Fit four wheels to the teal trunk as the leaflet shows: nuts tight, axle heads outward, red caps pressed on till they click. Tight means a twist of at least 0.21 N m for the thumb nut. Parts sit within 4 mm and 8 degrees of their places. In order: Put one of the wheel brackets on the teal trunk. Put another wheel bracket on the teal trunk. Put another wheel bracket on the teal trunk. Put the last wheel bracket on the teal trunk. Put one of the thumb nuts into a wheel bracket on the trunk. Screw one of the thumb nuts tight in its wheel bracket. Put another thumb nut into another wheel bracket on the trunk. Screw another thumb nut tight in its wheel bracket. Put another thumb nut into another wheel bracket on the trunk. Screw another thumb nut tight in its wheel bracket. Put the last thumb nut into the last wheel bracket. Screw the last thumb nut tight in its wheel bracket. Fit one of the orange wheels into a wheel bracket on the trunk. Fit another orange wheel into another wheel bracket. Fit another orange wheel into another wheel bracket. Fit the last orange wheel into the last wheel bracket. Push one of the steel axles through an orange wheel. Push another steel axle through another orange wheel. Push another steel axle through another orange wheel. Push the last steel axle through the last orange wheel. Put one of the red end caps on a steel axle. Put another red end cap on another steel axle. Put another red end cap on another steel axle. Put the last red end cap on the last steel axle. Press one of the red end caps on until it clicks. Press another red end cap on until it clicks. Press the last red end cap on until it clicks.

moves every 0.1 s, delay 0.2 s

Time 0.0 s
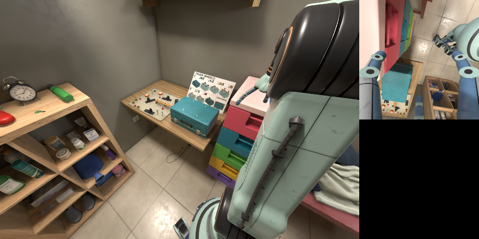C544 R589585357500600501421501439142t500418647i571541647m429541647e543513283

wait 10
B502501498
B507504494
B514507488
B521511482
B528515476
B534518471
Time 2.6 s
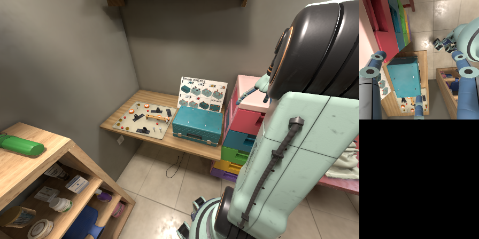C544 R589585357500600501421501439142t500418647i571541647m429541647e547513282

B561530448
B559529450
B556527453
B552525456
B547523459
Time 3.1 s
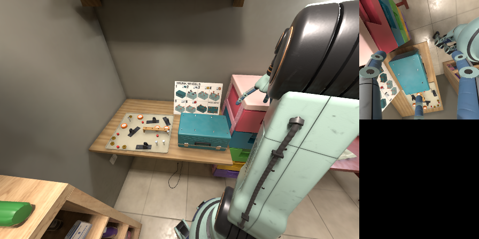C544 R589585357500600501421501439142t500418647i571541647m429541647e547513282

B543522463
B537519468
B532516473
B525513478
B518510484
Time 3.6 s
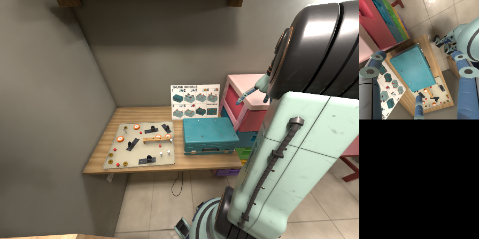C544 R589585357500600501421501439142t500418647i571541647m429541647e546513282

B511506490
B505503496
hold
hold
hold
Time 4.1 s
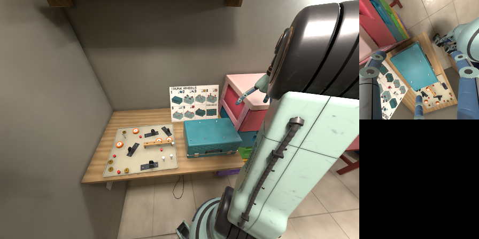C544 R589585357500600501421501439142t500418647i571541647m429541647e544513283

hold
R492495504t500504500i496498500m504498500
R482491508500501500500t500512500i490494500m510494500
R469491514i490494500m510494500
R459494519t500510499i491495499m509495499
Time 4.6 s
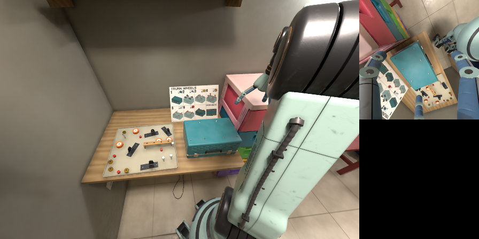C544 R586584358500600501421501439142t500420647i569540647m431540647e543513283

R454500521500499500500t500507500i491495500m509495500
R453505522t500506500i490495500m510495500
R452509522500499501500t500505500i490494500m510494500
R452512521500499501500t500506500i490494500m510494500
R452516521500499501500t500507500i490494500m510494500
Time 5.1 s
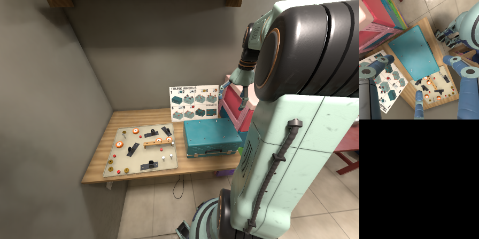C544 R566583367501600500421501439112t500434647i555532647m445532647e540513284

R454519521t500508500i490494500m510494500
R455522521500499501500t500508500i490494500m510494500
R457524520t500509500i490494500m510494500
R458526520501499501500t500509500i490494500m510494500
R458529519t500509500i489494500m511494500
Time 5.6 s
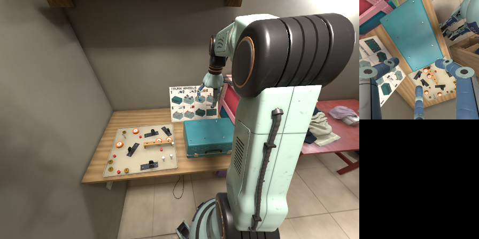C544 R537593380501600499422500438079t500446647i539522647m461522647e536516293

R459531518t500512500i489494500m511494500
R461532518t500512500i489494500m511494500
R463535518t500512500i495497500m505497500
R464537517t500512500i495497500m505497500
R466538516500501500500t500512500
